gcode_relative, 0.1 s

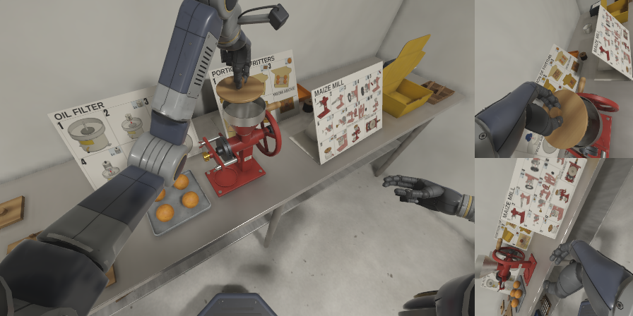R 421 -448 980, 13 99 -8, 84 -16 -53, 42, tips 15 18 124, 24 75 125, 6 76 125, -10 40 66, -21 39 59. L 606 -8 1203, 0 0 -100, -97 25 0, 14, tips 17 -30 124, 25 -59 125, 7 -60 125, -10 -43 56, -22 -42 51. Base. Head 0 50. Camera 111 -3 1477, 64 0 -77, 0 -100 0

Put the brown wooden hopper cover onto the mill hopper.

T2 G91 G1 X-3.0 Y-3.0 Z-6.3 A0.0 B0.0 C0.0 S0.4
